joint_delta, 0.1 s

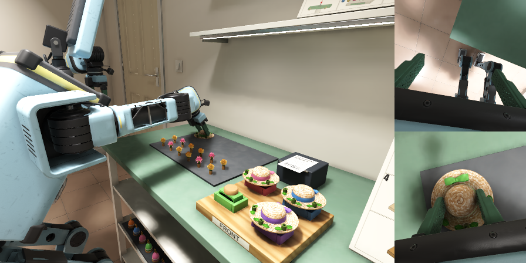R joints 128 6 -99 51 71 -68 61, 765 -79 31, 50 -9 -86, -17 -99 0, 50. L joints 145 53 -74 129 -60 106 -98, 366 215 205, 0 0 -100, 0 -100 0, 110. Torso joints 256. Base. Camera -104 -849 407, 69 65 -31, 68 -73 0

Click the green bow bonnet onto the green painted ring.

R504501503501502495498490
